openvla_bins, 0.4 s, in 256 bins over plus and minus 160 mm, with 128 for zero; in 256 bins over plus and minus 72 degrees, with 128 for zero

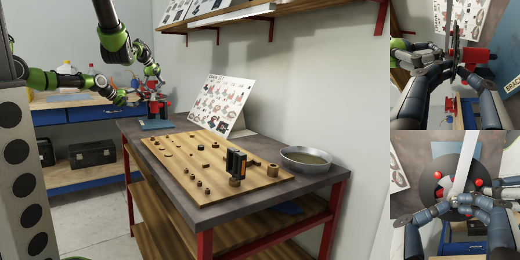R -226 -207 1303, 1 95 30, -90 14 -42, 11, tips 0 -16 128, 12 12 130, -12 12 130. L -287 -174 1282, 81 -9 58, -8 97 25, 4, tips 0 10 145, 12 -11 146, -12 -11 146. Base. Camera 1223, 1 -95 -30

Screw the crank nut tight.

128 128 128 129 76 111 20 128 128 128 128 128 128 128 128 128 128 128 128 128 128 128 0 128 128 128 128 128 128 128 128 128 128 128 128
